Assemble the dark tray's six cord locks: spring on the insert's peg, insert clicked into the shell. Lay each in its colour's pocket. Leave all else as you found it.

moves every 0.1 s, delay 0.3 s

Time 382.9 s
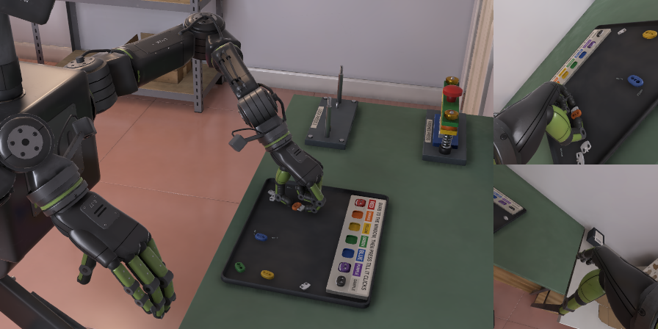C531 R461643421500600500594500466096t515488623i521606624m504606625r487607622l472604602e384626384 L526694539502600498415503553012t517473606i518434608m506457574r490460566l478461560e476634623

Lt500500499i500503499m500500499r500500499l501500499
Lt500498499i501503498m500500497r500500497l501500497
Lt501495498i501505498
Lm500500497r500500497l501500497
Lt500496499i500505499m500500497r500500497l501500497
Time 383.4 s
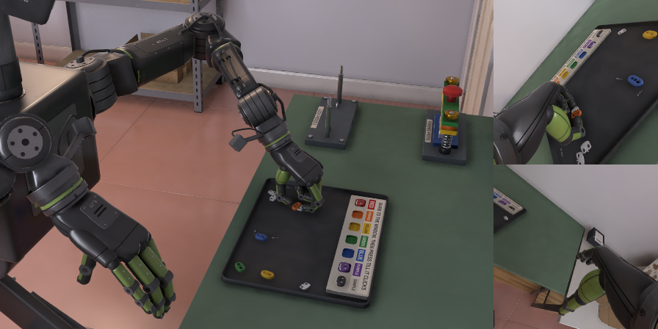C531 R461643421500600500594500466096t515488623i521606624m504606625r487607622l472604602e384626384 L526694539502600498415503553009t517472606i518437608m506457573r490460565l479461559e476634623

Lt500496499m500500497r500500497
Lm500500497r500500497l500500498
Li501505498m500500497r500500497l500500498
Lm500500497l500500498
Lt500496498i501506498m500500497r499499498l500499498
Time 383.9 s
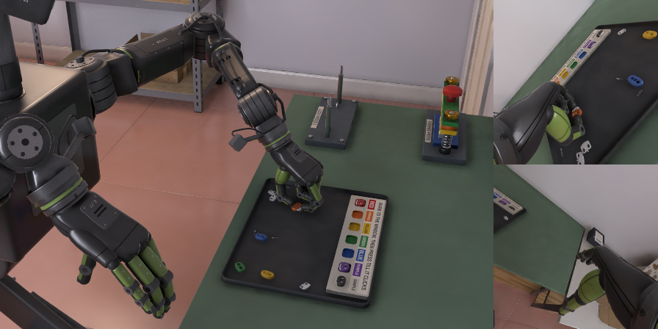C531 R461643421500600500594500466096t515488623i521606624m504606625r487607622l472604602e384626384 L526694539502600498415503553007t518469606i518439608m506457568r491460560l480461555e476634623

hold
Lm500499498l500499499
Lr500499499l500499499
Lm500499499
Lm500499499r500499499l500499499
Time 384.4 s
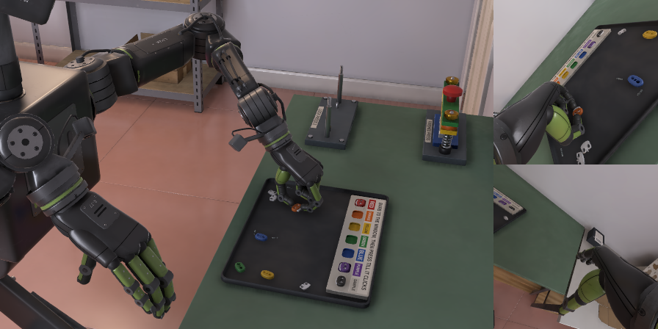C531 R461643421500600500594500466096t515488623i521606624m504606625r487607622l472604602e384626384 L526694539502600498415503553005t518468606i518440608m506457564r490460557l479460552e476634623

Lr500498499
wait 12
Li501505497
hold
hold
hold
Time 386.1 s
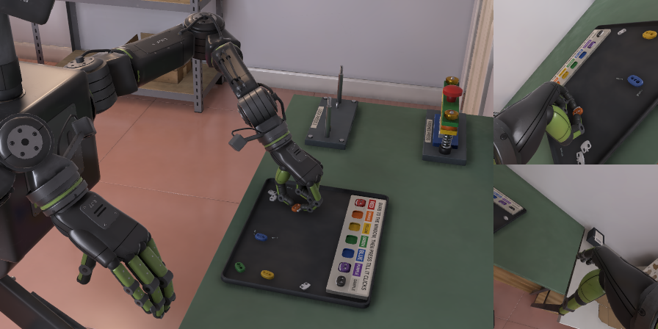C531 R461643421500600500594500466096t515488623i521606624m504606625r487607622l472604602e384626384 L526694539502600498415503553005t518468606i518440608m506455562r490457556l478458551e475634623

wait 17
L500500501
hold
L501500500
Lt499498499
L500500500
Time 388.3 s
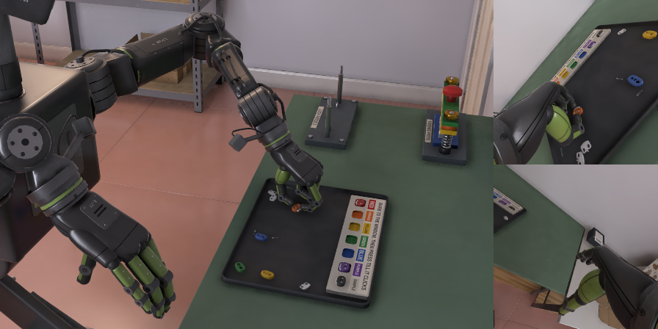C531 R461643421500600500594500466096t515488623i521606624m504606625r487607622l472604602e384626384 L526694539502600498415503553005t518468606i518440608m506455562r490457556l478458551e475634623

hold
hold
hold
hold
hold
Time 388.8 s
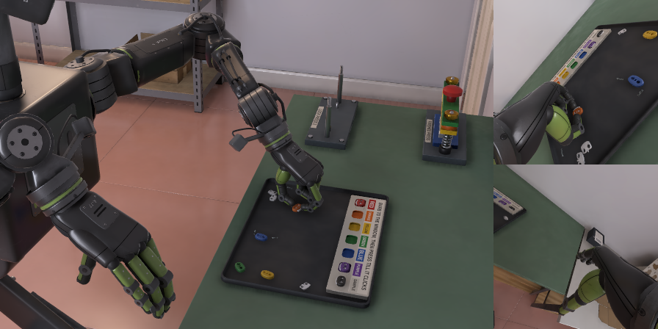C531 R461643421500600500594500466096t515488623i521606624m504606625r487607622l472604602e384626384 L526694539502600498415503553005t518468606i518440608m506455562r490457556l478458551e476634623

hold
hold
hold
hold
hold
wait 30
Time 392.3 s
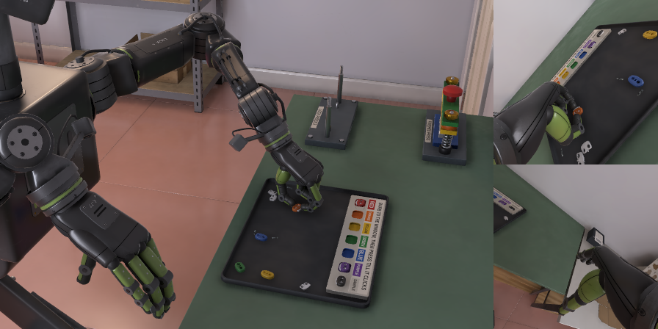C531 R461643421500600500594500466096t515488623i521606624m504606625r487607622l472604602e384626384 L526694539502600498415503553005t518468606i518440608m506455562r490457556l478458551e476634623

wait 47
Lt499496498i501506497m500500501
Lt500494497i502508496
Lt500493497
Lt500492497i502509496
Lm500500499
hold
hold
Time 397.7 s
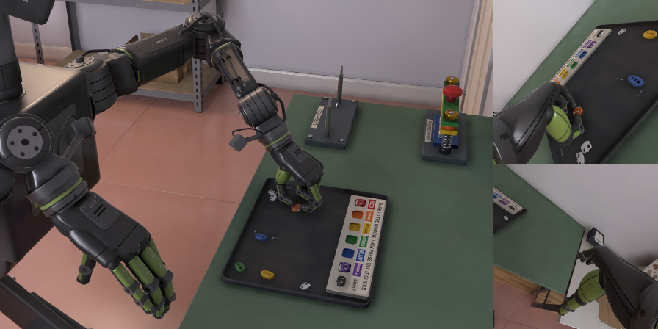C531 R461643421500600500594500466096t515488623i521606624m504606625r487607622l472604602e384626384 L526694539502600498415503553004t518467606i519441608m506455563r490457556l478458551e476634623

L500499501t500494497i500507497
L500497501t500495497i500506497
L500491500
L501486499500499499500t501496498i501505497
L508486498500495499500
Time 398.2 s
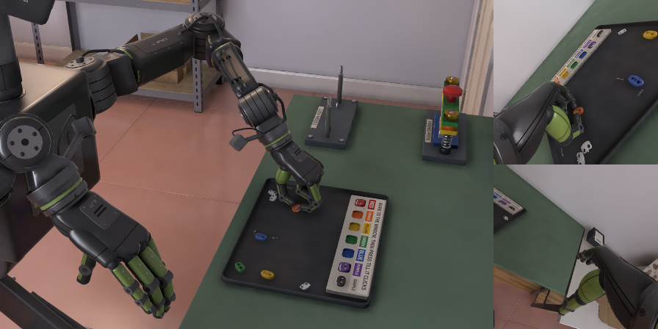C531 R461643421500600500594500466096t515488623i521606624m504606625r487607622l472604602e384626384 L526694539502600498415503553003t517467606i519442608m506455562r490457556l478458551e475634623

L517490496500490500500
L529495494500482500500t500497498i501504498m500500501e520492478
L537499492500477500500e525490470
L533502493500480500500e522496472
L522504495500486500500r500500501l500500501e515501480
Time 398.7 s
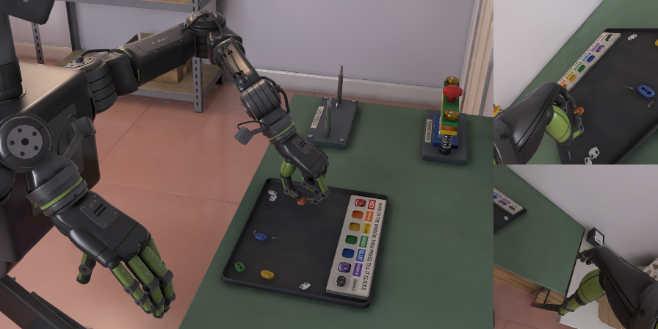C531 R461643421500600500594500466096t515488623i521606624m504606625r487607622l472604602e384626384 L531689538502600498410503544003t518467606i518442608m506455562r490457556l478458551e480632618

L511503498500493499500e508499488
Lm500500501e503499495
hold
L498499501500500500500l501500500
L499499501
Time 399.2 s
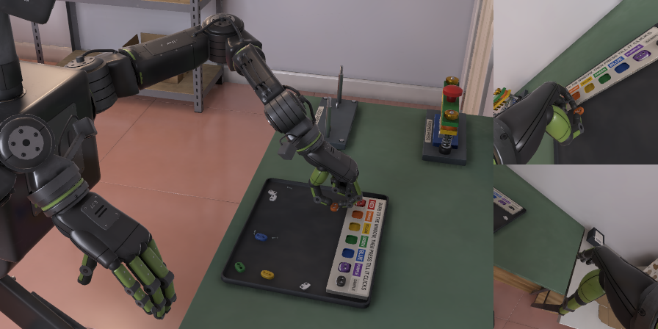C531 R461643421500600500594500466096t515488623i521606624m504606625r487607622l472604602e384626384 L544690535502600499402503518003t517467606i519442608m506455563r490457557l478458552e487630609

hold
hold
Lm500501500
L499499500
hold
L498499500
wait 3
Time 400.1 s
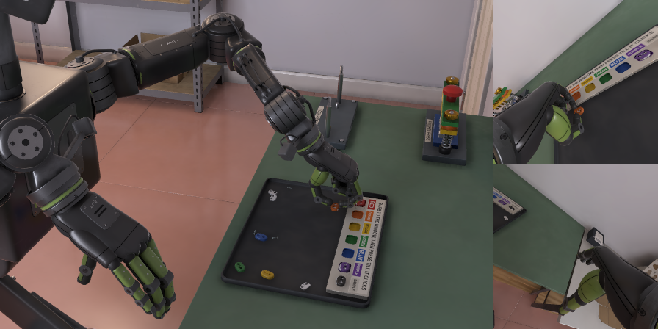C531 R461643421500600500594500466096t515488623i521606624m504606625r487607622l472604602e384626384 L544690535503600499402503518003t517467606i519442608m506456564r490457557l479458552e487630609

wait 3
Lt501497498
L499498500
hold
Lt500497498
hold
hold
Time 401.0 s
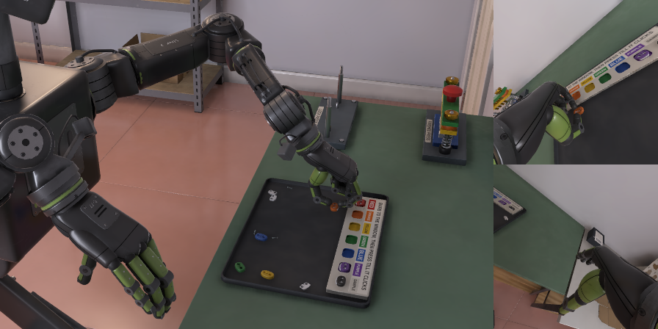C531 R461643421500600500594500466096t515488623i521606624m504606625r487607622l472604602e384626384 L543690535503600499402503518003t518467606i519442608m506456564r490457557l479458552e487630609

hold
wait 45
L503499500
L507499499
L512499498
L516500497500501500500
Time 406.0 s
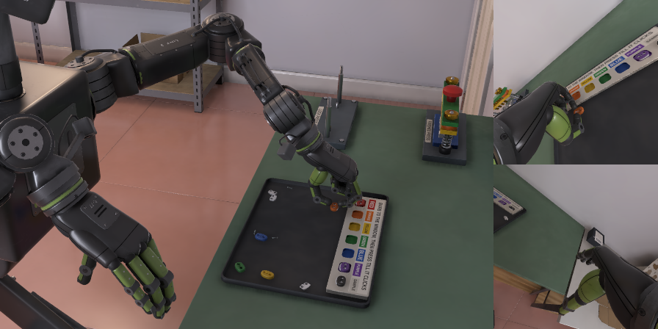C531 R461643421500600500594500466096t515488623i521606624m504606625r487607622l472604602e384626384 L543690535503600499402503518003t518467606i519442608m506456564r490457557l479458552e487630609

L517500497
L517499497500501500500
L513499498500501499500
L509499499
L504500500
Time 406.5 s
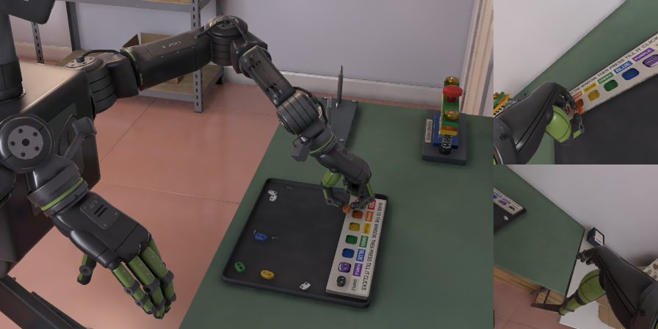C531 R461643421500600500594500466096t515488623i521606624m504606625r487607622l472604602e384626384 L551690533502600499402502519003t518467606i519442608m506456564r490457557l479458552e489631605

L501502500
L499503500
L499503501
L499502501
L499502501
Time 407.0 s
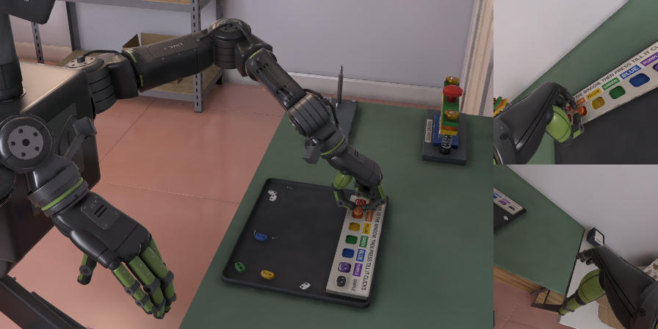C531 R461643421500600500594500466096t515488623i521606624m504606625r487607622l472604602e384626384 L555691533503600499402503520003t518467606i519442608m506456564r490457557l479458552e490632603

hold
hold
hold
Lt500498499i500502499
Lt499500500i500501500
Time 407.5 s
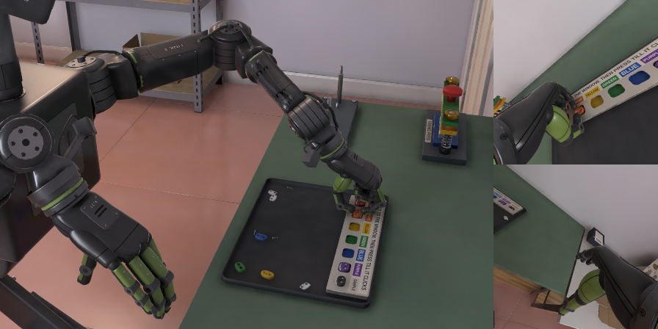C531 R461643421500600500594500466096t515488623i521606624m504606625r487607622l472604602e384626384 L555693533503600499402503520003t518467606i519442608m506456564r490457557l479458552e490632603

Lt500502500i500498500
Lt500503501i500497500
L500499500t500503500
Lt500501500i499497500m500500503r500501502l500501502
hold
Li500499500
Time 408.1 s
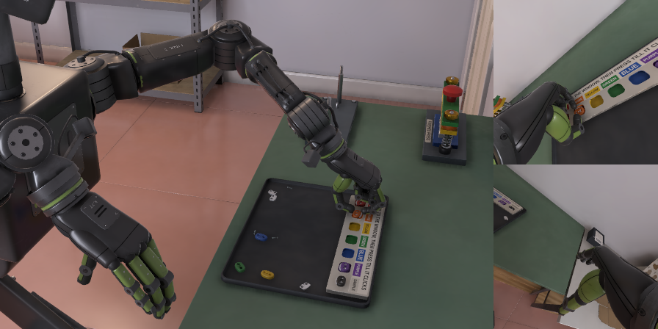C531 R461643421500600500594500466096t515488623i521606624m504606625r487607622l472604602e384626384 L555693533503600499402503520006t518469607i518439608m506456564r490457557l479458552e490632603

hold
hold
L499497500
L499495500
L499493501m500501502r500500502l500500502
L498492501500499500500t500503500i500497500m500501504l501501504
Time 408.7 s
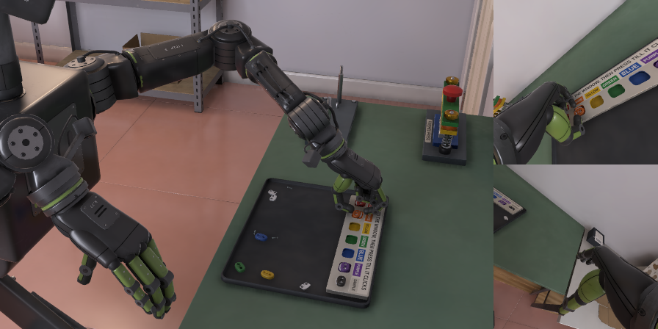C531 R461643421500600500594500466096t515488623i521606624m504606625r487607622l472604602e384626384 L555692533503600499402503520008t518469607i518437608m506456567r490458559l478459554e490632603

L492491503500494500500i499497500m500501505e498493502
L483491506500488500500m500500505r500500502l501501503e497493504
L471490511500479500500l500500502e495492507
L462489514500472501500r500500502l500500502e496492505
L458491515500469501500r499500502e498494502
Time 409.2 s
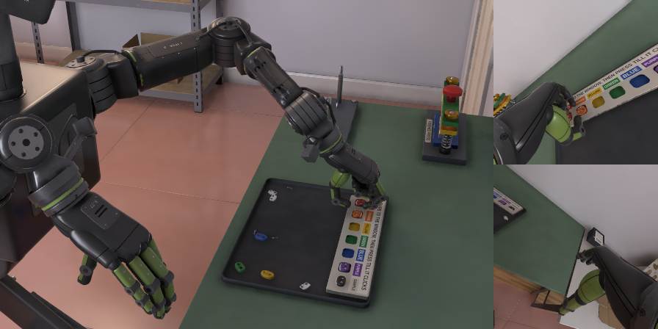C531 R461643421500600500594500466096t515488623i521606624m504606625r487607622l472604602e384626384 L551689534503600499401503511011t518472607i517434608m506457572r490458561l479460557e490630604

L458495515500468500500e501495497
L458500515500468501500r500500502e503496494
L458504515500468501500e505500491
L457509515500468501500r500501501e506502489
L459511515500469501500r500501501e505495488
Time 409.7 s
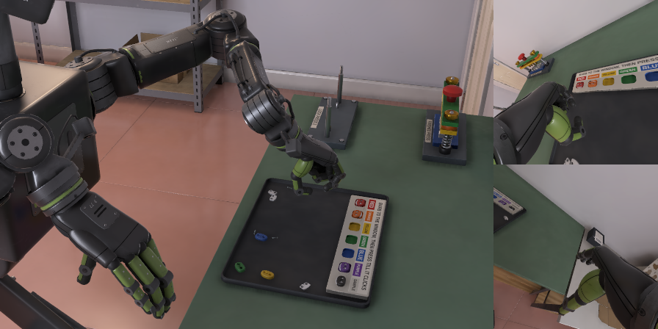C531 R461643421500600500594500466096t515488623i521606624m504606625r487607622l472604602e384626384 L530686542503600499410502457012t518472607i517434608m506457574r490459564l479460559e489627605

L467510512501475501500e504489490
L477508508501483501500e503490491
L488504505500491502500e501494494
L496501502
L499500501500499501500
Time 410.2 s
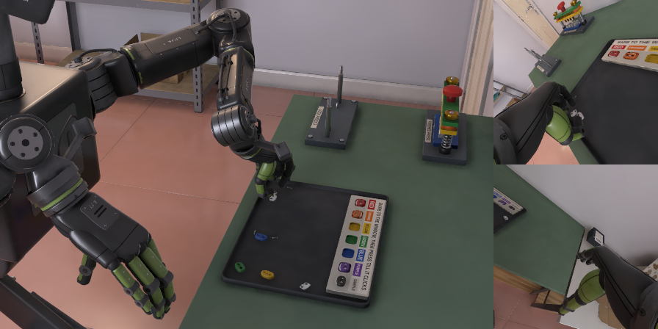C531 R461643421500600500594500466096t515488623i521606624m504606625r487607622l472604602e384626384 L512691549503600501440502420012t518472607i517434608m506457574r490460566l479461559e491624600

hold
hold
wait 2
L504502497
L508504494501500499500
L507505496
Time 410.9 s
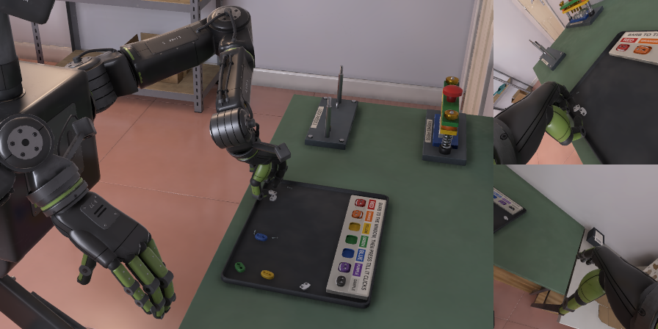C531 R461643421500600500594500466096t515488623i521606624m504606625r487607622l472604602e384626384 L511691549501600501443502418012t518472607i517434608m506457574r490460566l479461559e491624600

L502505499
L500504501
L499503501
hold
hold
